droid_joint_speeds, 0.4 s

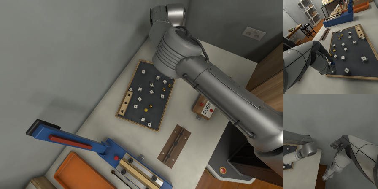R joints 108 49 -65 88 -100 92 -118, 624 -41 461, 0 0 -100, 100 0 0, 104, tips 9 -10 133, 25 112 135, 7 113 135, -11 113 131. L joints 95 26 -114 56 -64 99 7, 630 142 98, 9 12 -99, 82 -57 1, 4, tips 16 -35 134, 17 -62 136, 7 -47 73, -11 -45 65. Torso joints 708. Camera 331 442 778, 34 -12 -93, -63 -77 -13

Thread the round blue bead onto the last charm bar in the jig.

[0.00, 0.00, 0.00, 0.00, 0.00, 0.00, 0.00, 0.00, 0.000, 0.000, 0.000, 0.000, 0.000, 0.000, 0.000, 0.000, 0.000, 0.000, 0.000, 0.000, 0.06, 0.12, 0.19, 0.59, 0.37, -0.13, 1.05, 1.00, 0.000, 0.000, 0.000, 0.000, 0.000, 0.000, 0.000, 0.000, 0.000, 0.000, 0.000, 0.000, 0.000]
